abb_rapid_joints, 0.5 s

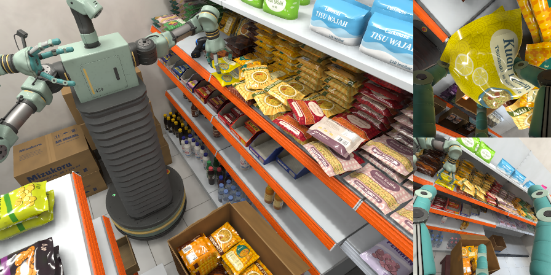R joints 70 41 6 143 -96 87 -85, 282 -111 1388, 26 96 -7, 97 -26 3, 142, tips 0 -82 147, 71 41 147, -71 41 147. L joints 75 107 -47 130 -133 142 53, 223 512 1144, 7 16 -99, 11 98 16, 77, tips 0 53 147, 37 -23 146, -37 -22 146. Torso joints 410. Camera 1256 -80 1764, -67 32 -67, 48 88 -7
T_ROB_R: MoveAbsJ [70.1,40.6,5.8,142.7,-96.2,86.6,-85.0], vmax, fine, tool0;
T_ROB_R: g_MoveTo 142.1;
T_ROB_R: Set_thumb [0.0,-81.8,146.7];
T_ROB_R: Set_index [70.7,40.8,146.7];
T_ROB_R: Set_middle [-70.7,40.8,146.7];
T_ROB_L: MoveAbsJ [75.5,106.6,-46.6,129.6,-133.1,142.0,53.0], vmax, fine, tool0;
T_ROB_L: g_MoveTo 77.3;
T_ROB_L: Set_thumb [0.0,53.3,146.6];
T_ROB_L: Set_index [37.5,-22.6,146.1];
T_ROB_L: Set_middle [-36.7,-22.3,146.2];
Set_torso [409.8];

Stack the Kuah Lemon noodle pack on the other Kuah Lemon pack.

T_ROB_R: MoveAbsJ [70.3,40.6,5.8,142.7,-96.2,86.6,-84.9], vmax, fine, tool0;
T_ROB_L: MoveAbsJ [75.1,108.1,-54.4,127.8,-131.8,134.4,54.2], vmax, fine, tool0;
T_ROB_L: g_MoveTo 74.1;
T_ROB_L: Set_thumb [0.0,50.7,146.6];
T_ROB_L: Set_index [36.7,-21.3,146.0];
T_ROB_L: Set_middle [-35.9,-20.9,146.0];
